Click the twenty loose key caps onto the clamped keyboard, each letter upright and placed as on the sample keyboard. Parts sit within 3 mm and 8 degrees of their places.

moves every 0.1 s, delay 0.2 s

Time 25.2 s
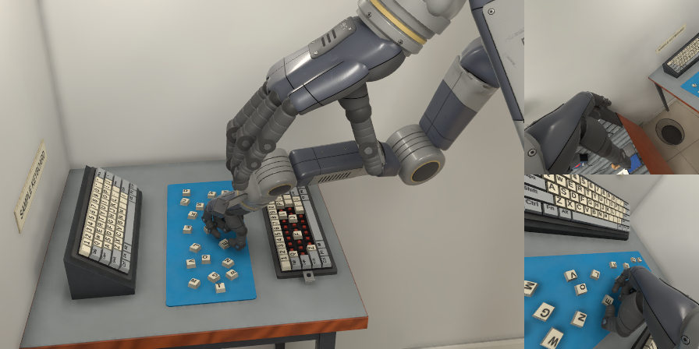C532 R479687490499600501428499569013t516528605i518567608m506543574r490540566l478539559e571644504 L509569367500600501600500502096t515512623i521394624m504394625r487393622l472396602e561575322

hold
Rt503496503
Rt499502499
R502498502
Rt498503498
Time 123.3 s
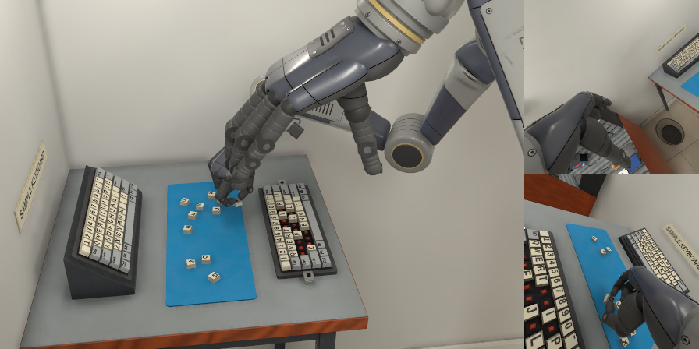C532 R488678509499600501441500419003t518533607i518558608m507544564r490541557l478541552e573643511 L509569367501600500600499502096t515512623i521394624m504394625r487393622l472396602e561575322

R543502467499466499500t500506497i501494497m500501499r500501499
R542504467499466499500i501497500
R538506470500469499500t500499503i500500503m500499511r500499509l501498508
R523504482500481499500t500501503i500499503r500498510
R508502495t500502502
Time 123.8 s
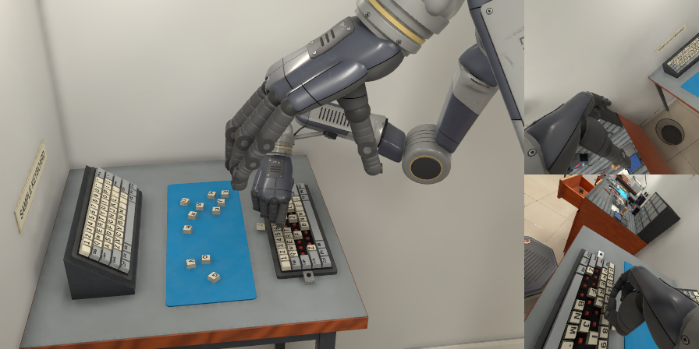C532 R511679491499600501499501400000t518539604i520552606m507544565r490541558l478541553e580647507 L509569367501600500600499502096t515512623i521394624m504394625r487393622l472396602e561575322

Rt500504501
Rt500500499
R501499501500500500500t500502498i500497498
R499494500t500500499i500499499
R495487500t500495501i499506500
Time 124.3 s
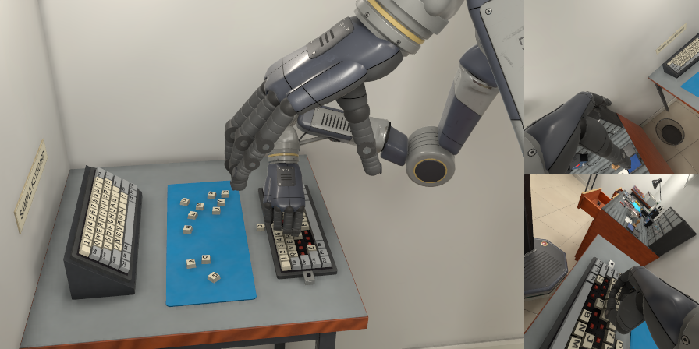C532 R513680490500600500505500400000t517539606i519552608m507543574r490540566l479539559e580647507 L509569367501600500600499502096t515512623i521394624m504394625r488393622l472396602e561575322

R486485500t500491502i498512500
R479488499499500500500t500490501i498512500
R483493500i499508500
R493498500
Rt500499499
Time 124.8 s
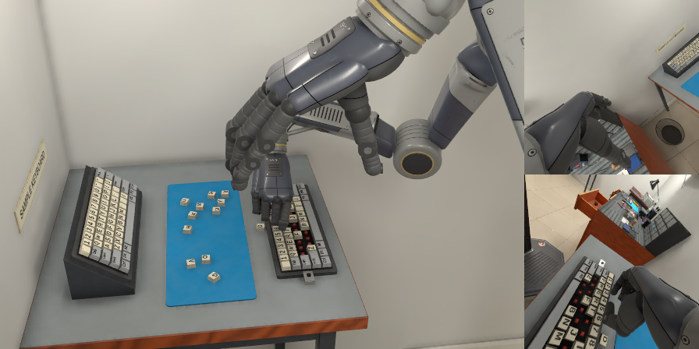C532 R505674489500600500505500400009t517530607i518564608m507544574r490540566l479539559e572643510 L509569367501600500600499502096t515512623i521394624m504394625r487393622l472396602e561575322

R502499500
hold
hold
hold
hold
hold
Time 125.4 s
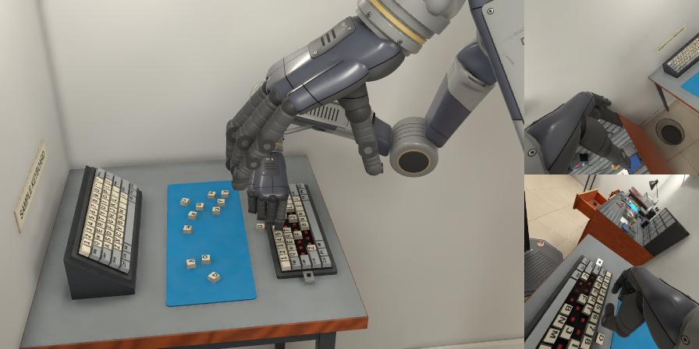C532 R505674489500600500505500400010t517529606i518565608m507544574r490540566l479539559e572643510 L509569367501600500600499502096t515512623i521394624m504394625r487393622l472396602e561575322

R501500501
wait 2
R493507513500499501500
R486516526500498501500
R483525531500497500500
R484530529500497500500
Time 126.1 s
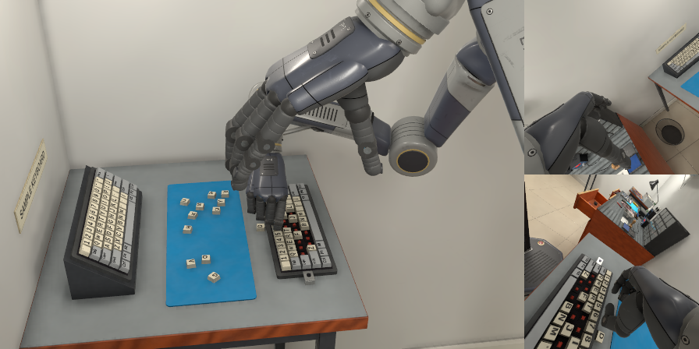C532 R503676493500600500506500400010t517529606i518565608m507544574r490540566l479539559e570641512 L509569367501600501600499502096t515512623i521394624m504394625r487393622l472396602e561575322

R491524518
R498514506
hold
hold
hold
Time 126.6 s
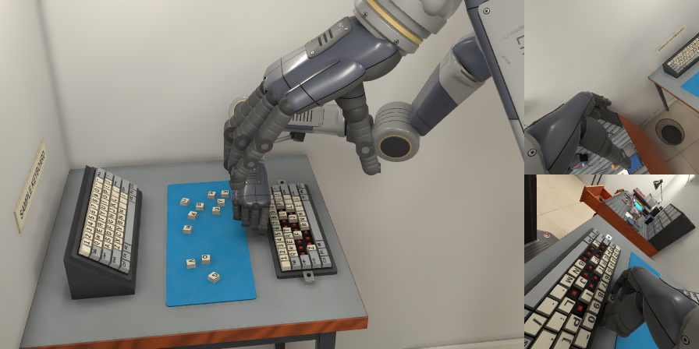C532 R497688503500600499509499400010t517529606i518565608m507544574r490540566l479539559e565637515 L509569367501600500600499502096t515512623i521394624m504394625r488393622l472396602e561575322

R501500500
hold
hold
hold
hold
hold
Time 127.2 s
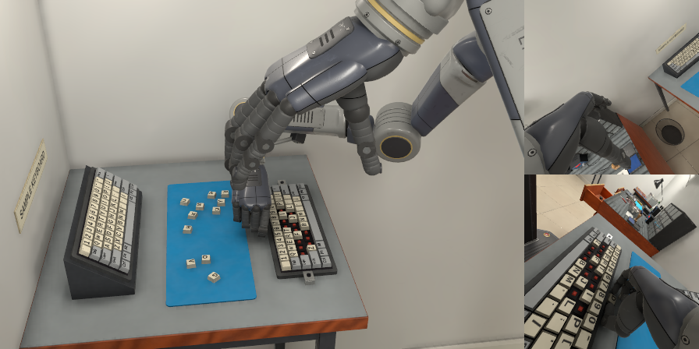C532 R497688503500600500509500400010t517529606i518565608m507544574r490540566l479539559e565638515 L509569367501600500600499502096t515512623i521394624m504394625r488393622l472396602e561575322

R501499500
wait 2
R501498500500504500500t500505500i500495500
R501498500500507500500
R501499500500506500500i501495500
Ri501495500
Rt500498500i500499499
Rt500500499i500497498m500500499r500500499
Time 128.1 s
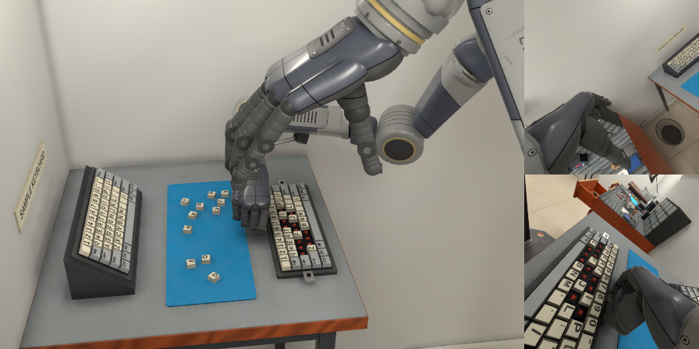C532 R497688503500600500501500400004t517533606i518560608m507544574r490540566l479539559e567639514 L509569367501600500600499502096t515512623i521394624m504394625r487393622l472396602e561575322

Rt501503498i501496497m500500497r500500497l500500498
R501499501i501495498
R502495501t500505498i501493498m500500497r500500497l501500497
R504489498500499500500t500506497i501493497m500500497r500500497
R519478485500496500500i501493497m500500497r500500497l501500498
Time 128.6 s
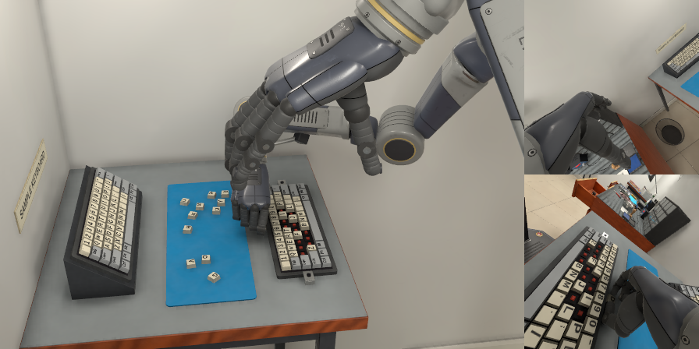C532 R497687503500600500501500400004t518532606i519559608m507544571r490540564l479539557e567639514 L509569367501600500600499502096t515512623i521394624m504394625r487393622l472396602e561575322

R536473471500494500500t500507497m500500497r500500497l500500498
R544489465500493500500i500496499m500500497r500500497l500500498
R542508467500493500500t500502500i500498500m500500497l500500498
R525511480t500500503i500499503m499500507r500501506l500499505
Rt500501502
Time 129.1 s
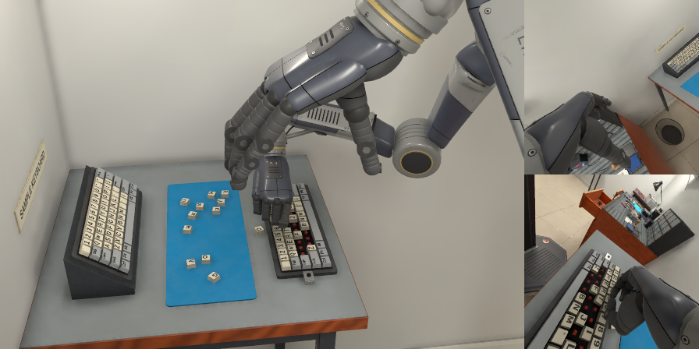C532 R512680491499600500510500401000t518539604i519552605m507544567r491540559l479540554e580647507 L509569367501600500600499502096t515512623i521394624m504394625r487393622l472396602e561575322

Rt500503502l500500505
R500500501t500504500i500499500
Rt500501499i500498498
Rt500502498i500496498m500500498r499500499l500500499
R500496500i500497498r499500498l500500498
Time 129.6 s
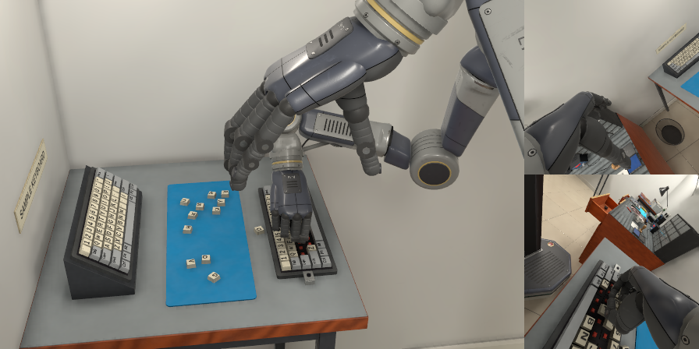C532 R515682488500600500512500401000t518540607i519552609m506543574r491541566l479539559e582647506 L509569367501600500600499502096t515512623i521394624m504394625r488393622l472396602e561575322

R496486500t500498500i500502499m500500499r500500499l500500499
R491479499t500492502i499510500m500500501r500500501l500500501
R483481498t500490501i498513500m500500502
R479487498t500491502
R487494499
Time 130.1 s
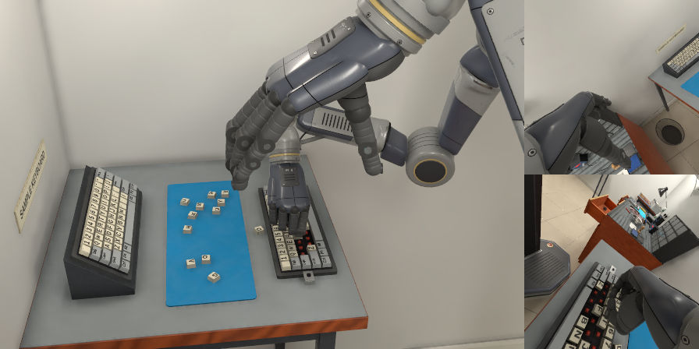C532 R513676487500600500513500401000t517536607i519557607m506543573r490541565l479539559e576645508 L509569367501600500600499502096t515512623i521394624m504394625r488393622l472396602e561575322

Rt500498499
hold
hold
hold
hold
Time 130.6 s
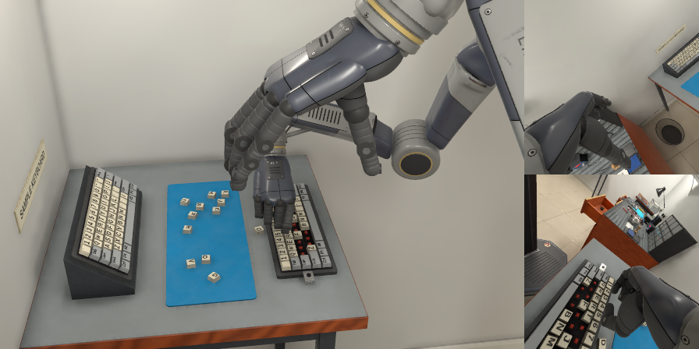C532 R508674486500600500512500401010t517529606i518565608m506543574r490541566l478539559e573644509 L509569367501600500600499502096t515512623i521394624m504394625r488393622l472396602e561575322

hold
hold
R501500501
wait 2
R490507514500492500500
R479515526500484500500
